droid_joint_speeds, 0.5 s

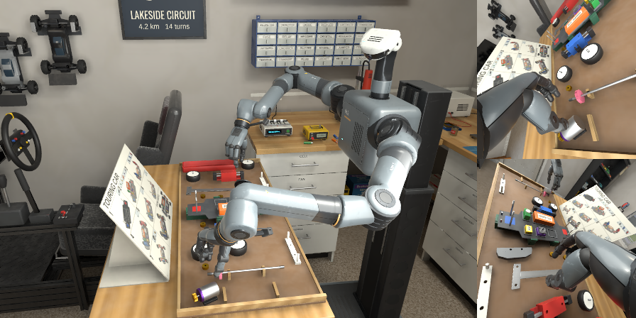R joints 76 82 -80 125 88 -40 6, 533 -134 135, 0 0 -100, 58 82 0, 23, tips 17 19 124, 26 74 125, 6 44 75, -13 40 66. L joints 40 60 -20 70 92 -73 -69, 661 419 93, 22 9 -97, -40 92 -1, 50, tips 17 -14 124, 27 -80 125, 6 -80 125, -13 -40 67. Torso joints 663. Base. Camera 670 1166 737, -10 -91 -41, -99 10 1

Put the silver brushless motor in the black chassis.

[0.00, 0.00, 0.00, 0.00, 0.00, 0.00, 0.00, 0.76, 0.000, 0.000, 0.000, 0.000, 0.000, 0.000, 0.000, 0.000, 0.000, 0.000, 0.000, 0.000, 0.07, -0.06, 0.00, -0.28, -0.02, 0.01, -0.19, 0.48, 0.000, 0.000, 0.000, 0.000, 0.000, 0.000, 0.000, 0.000, 0.000, 0.000, 0.000, 0.000, 0.000, 0.000, 0.000, 0.000]
